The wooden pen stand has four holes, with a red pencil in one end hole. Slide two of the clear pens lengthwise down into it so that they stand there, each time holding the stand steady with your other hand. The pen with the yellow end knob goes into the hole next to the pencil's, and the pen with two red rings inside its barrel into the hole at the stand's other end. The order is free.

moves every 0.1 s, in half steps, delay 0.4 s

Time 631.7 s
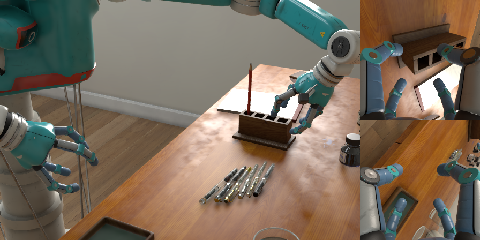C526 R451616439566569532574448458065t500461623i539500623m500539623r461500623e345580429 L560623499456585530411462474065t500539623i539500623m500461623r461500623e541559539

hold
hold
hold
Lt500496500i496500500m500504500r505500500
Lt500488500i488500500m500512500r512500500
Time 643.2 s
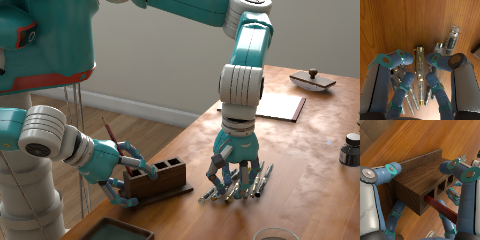C526 R475631449566568533575448458071t500458623i543500623m500543623r458500623e370585443 L523634448497600501405498470029t500521623i522500623m500479623r479500622e537568518

hold
Rt500497501 L499500501500500500500r496500502
hold
Rt500496500r498500500 Lt500496500i496500500m500504500r500500502
L501504501r503500501
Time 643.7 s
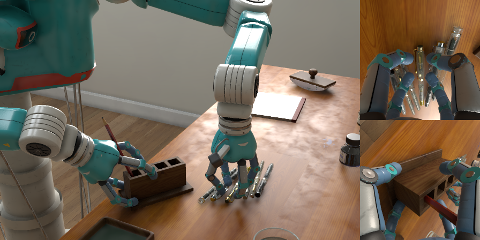C526 R475631449565568533575448458071t500459623i543500623m500543623r458500623e370585443 L523634448500600500405500470029t500521623i522500623m500479623r479500622e537568518

L503506500t500497499i497500499m500503499r502500500
Rt500496500 L500508500503500500500t500490495i485500493m500514493r513500494
Rt500495501 L499508501t500484491i477500487m500523487r521500488
L500506500i480500489m500520489r519500489
L501506501t500492496i488500494m500513493r514500492
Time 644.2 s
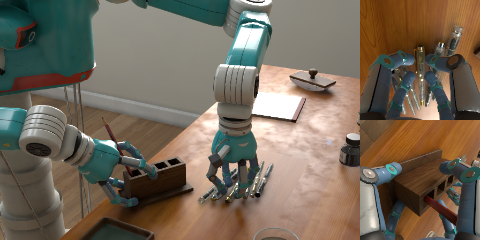C526 R475631449565568533575448458071t500459623i543500623m500543623r458500623e370585443 L524634448500600500405500470023t500518623i519500623m500481623r483500623e537568518

Rr498500500 L500510500t500493497i490500495m500512495r512500494
R500498500t500495500 L500498500t500494497m500511495
Rt500494500
Rr499500500
Rr501500500
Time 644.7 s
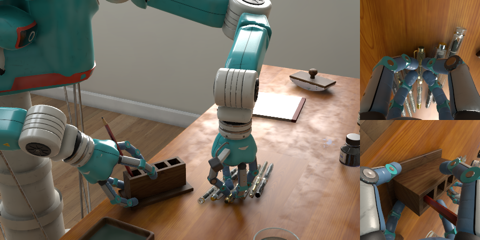C526 R475631449566568533575448458071t500458623i543500623m500543623r457500623e370585443 L523636448500600501405500470013t500513621i512500620m500486620r486500621e536569517

R499500501
hold
Rt500506500i492500500m500492500r507500500 Lt500493496i489500494m500512493r513500493
Rt500511500i488500500m500488500r512500500 Lm500513493
Rt500512500i488500500m500488500r512500500 Lr514500493
Rt500512500i488500500m500487500r512500500 Li488500494
Rt500512500i488500500m500501500r512500500
